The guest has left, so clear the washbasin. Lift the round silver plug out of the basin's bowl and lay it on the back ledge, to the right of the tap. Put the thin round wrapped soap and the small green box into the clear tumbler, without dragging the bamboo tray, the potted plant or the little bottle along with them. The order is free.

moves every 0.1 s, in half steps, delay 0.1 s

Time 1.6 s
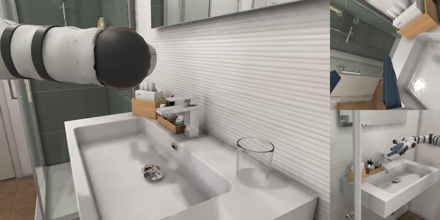C516 R463531444484526595574567494096e490508329

R483548474535504512500
R493540464530512507500
R500532462525514505500
R505526465520514504500
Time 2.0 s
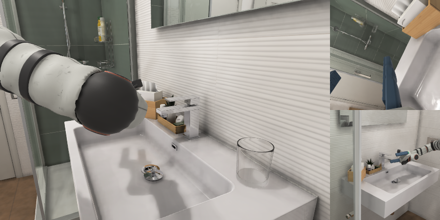C516 R462539437489504599570572505096e486518323

R505520471513514502500
R504514480508510499500
R501506489
R499502498500502500500
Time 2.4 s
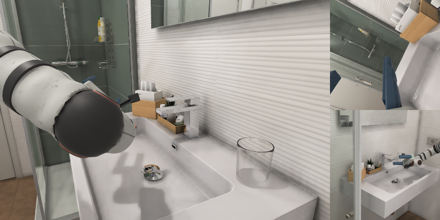C516 R463543431497494600569572506096e482524317

hold
hold
hold
R498500501
R500500500501500504460
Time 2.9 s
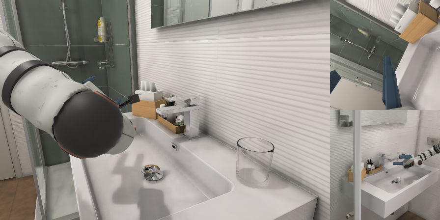C516 R463543431498494600569572506096e482524317

R505502496500506515460
R512502492500512527460
R519504488502518546500
R528508483504524560460
